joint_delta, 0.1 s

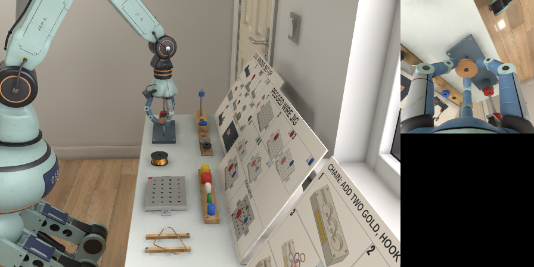R joints -18 14 116 -5 40 -94, 382 130 833, 0 0 -100, -44 90 0, 36, tips 0 -27 146, 23 13 145, -22 13 145. Torso joints 156. Base. Camera 422 -1190 1357, 6 91 -40, 100 -6 2

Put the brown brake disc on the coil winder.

R500505502499492501485t500510496i487491494m512491494 B500500500
